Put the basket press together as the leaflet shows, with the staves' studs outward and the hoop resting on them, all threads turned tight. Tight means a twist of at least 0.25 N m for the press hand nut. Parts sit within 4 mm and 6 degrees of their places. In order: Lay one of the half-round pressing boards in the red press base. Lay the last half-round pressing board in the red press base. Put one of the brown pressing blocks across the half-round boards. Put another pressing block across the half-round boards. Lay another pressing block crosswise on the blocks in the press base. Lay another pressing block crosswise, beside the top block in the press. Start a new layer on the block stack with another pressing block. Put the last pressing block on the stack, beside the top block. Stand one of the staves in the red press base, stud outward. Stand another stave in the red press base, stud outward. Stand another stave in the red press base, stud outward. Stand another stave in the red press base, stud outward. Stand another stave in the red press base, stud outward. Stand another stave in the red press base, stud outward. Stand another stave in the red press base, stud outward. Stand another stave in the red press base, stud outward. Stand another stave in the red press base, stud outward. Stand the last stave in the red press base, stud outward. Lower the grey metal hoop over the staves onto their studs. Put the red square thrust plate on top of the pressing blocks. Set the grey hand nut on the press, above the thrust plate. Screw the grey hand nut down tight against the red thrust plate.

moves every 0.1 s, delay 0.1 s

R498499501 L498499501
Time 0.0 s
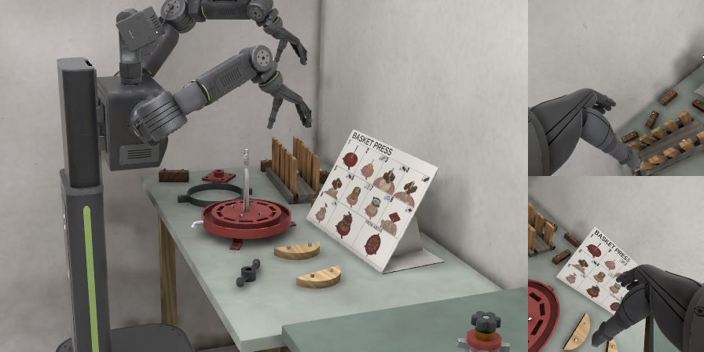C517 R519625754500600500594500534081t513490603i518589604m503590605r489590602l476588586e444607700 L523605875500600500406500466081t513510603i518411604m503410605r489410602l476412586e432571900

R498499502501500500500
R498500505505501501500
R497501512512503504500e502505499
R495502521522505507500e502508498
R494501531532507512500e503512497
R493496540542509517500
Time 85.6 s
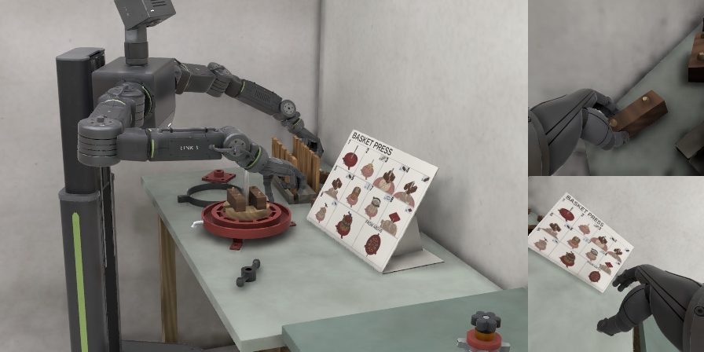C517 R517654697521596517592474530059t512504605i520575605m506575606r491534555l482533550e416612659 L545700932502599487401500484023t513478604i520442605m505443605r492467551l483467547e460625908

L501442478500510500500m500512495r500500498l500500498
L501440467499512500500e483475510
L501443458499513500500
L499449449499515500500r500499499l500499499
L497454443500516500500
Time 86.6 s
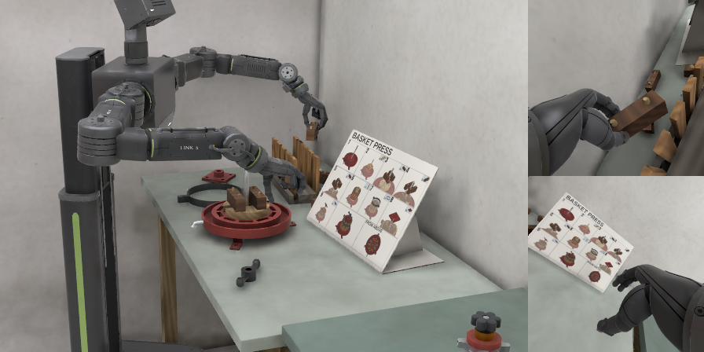C517 R517654697521596517592474530059t512504605i520575605m506575606r491534555l482533550e416612659 L544662899498599488402500521023t513478604i520443605m505443605r492466548l482466543e449612914

L483479431499519500500
L480482431499520501500
Re501501500 L478484431499520501500e511494496
L476487431499520501500
L474489431499520500500
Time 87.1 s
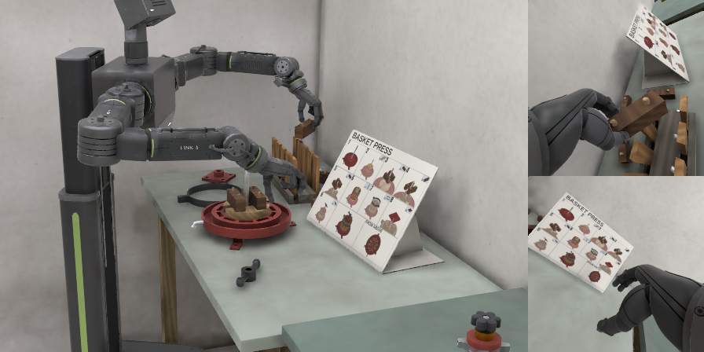C517 R517654697521596517592474530059t512504605i520575605m506575606r491534555l482533550e416612659 L538654871494599489411500546023t513478604i520443605m505443605r491465547l482465543e451611914

L471492432499520500500
L469494433499519501500
L466496433499519501500
L465498434499519501500
L463501435499519500500e524494487
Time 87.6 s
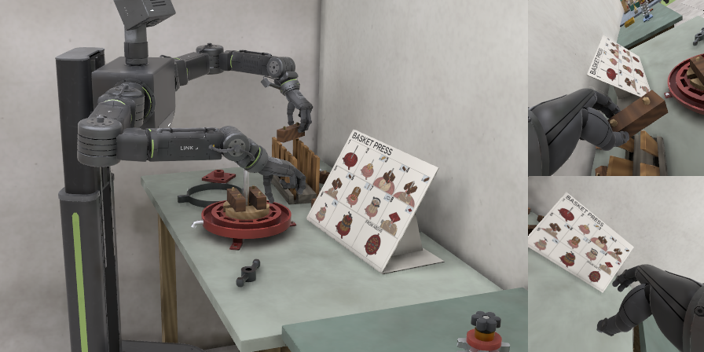C517 R517654697521596517592474530059t512504605i520575605m506575606r491534555l482533550e416612659 L527651843491599491427500568023t513478604i520443605m505443605r491465547l482465543e457609911

L462504437499518501500
L460508438499517501500
L459511439499517501500
L458515441499516501500
L459520442499515500500
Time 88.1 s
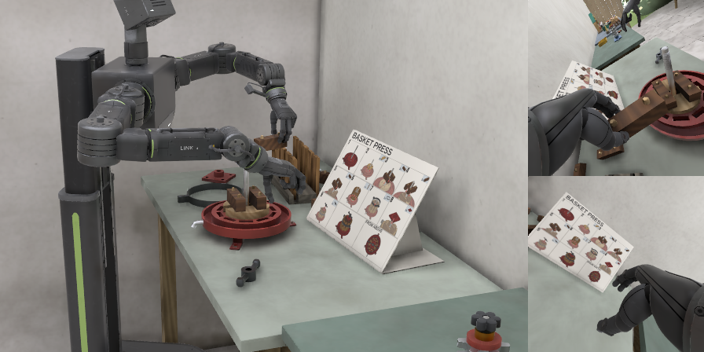C517 R517654697521596517592474530059t512504605i520575605m506575606r491534555l482533550e416612659 L512653817489599493446500584023t513478604i520443605m505443605r491465547l482465543e468607905

L460526445499514500500
L463532448499513501500e537511464
L470532458499510501500
L479529469499508501500
L488520482
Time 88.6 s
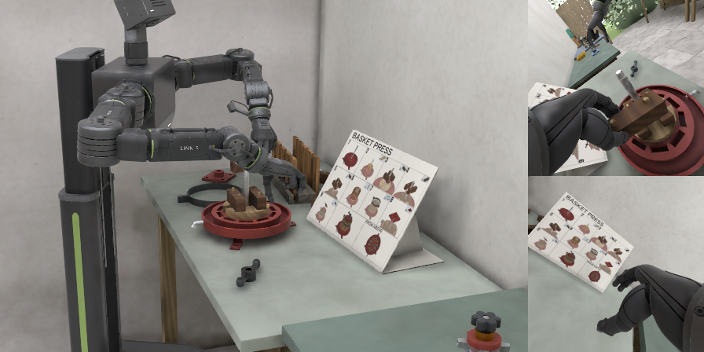C517 R517654697521596517592474530059t512504605i520575605m506575606r491534555l482533550e416612659 L497663795488599496463500593023t513478604i520443605m505443605r491465547l482465543e482611892

L494512492
L497507498
L499506500
L499504501
hold
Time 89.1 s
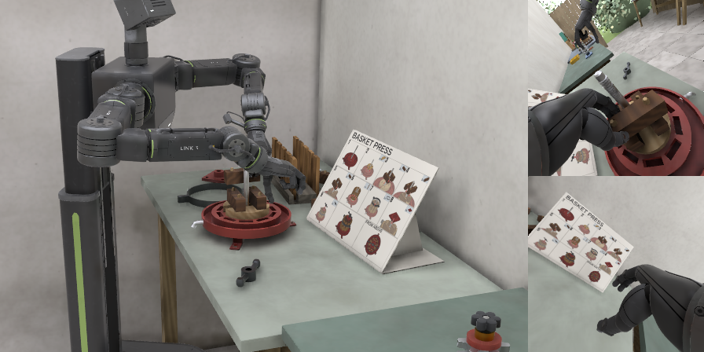C517 R517654697522596517592474530059t512504605i520575605m506575606r491534555l482533550e415612659 L495670790487599495467500594023t513478604i520443605m505443605r491465547l482465543e486614888

hold
hold
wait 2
L500500501t501478492i498511496r500499499
hold
hold
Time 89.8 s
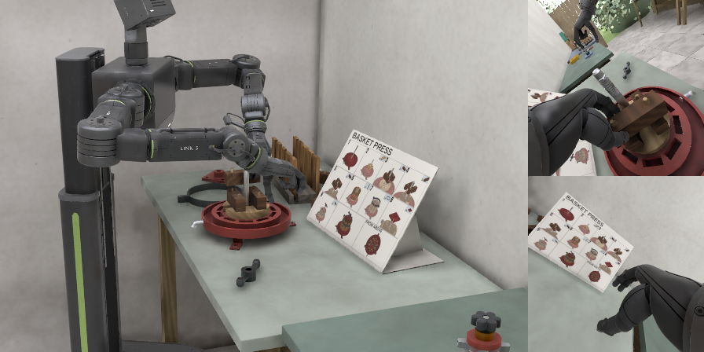C517 R517654697522596517592474530059t512504605i520575605m506575606r491534555l482533550e415612659 L495670790487599495467500594023t513478604i520443605m505443605r491465547l482465543e486614888

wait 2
L499500501
L500502500
L500503500499499500500
L500504499
L500505500
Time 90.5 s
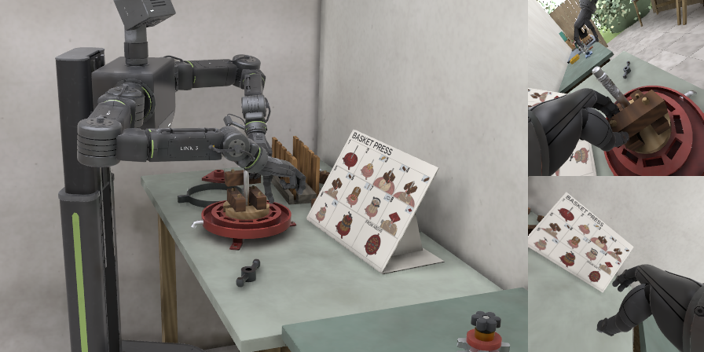C517 R517654697522596517592474530059t512504605i520575605m506575606r491534555l482533550e415612659 L495671790487599495467500594023t513478604i519443605m505443605r491464547l482465543e486615888

L500506500
L499507501
L499507501
L499507501
L499506501
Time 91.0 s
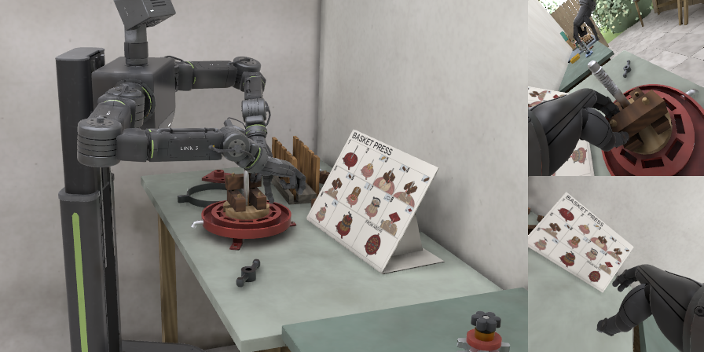C517 R517654697522596517592474530059t512504605i520575605m506575606r491534555l482533550e415612659 L495674790487599494466501594023t513478604i519443605m505443605r491464547l482465543e486617888

L499504501
hold
hold
hold
L499500501t500483495i500508498m500509497
Lt500494499i500503500m500503499
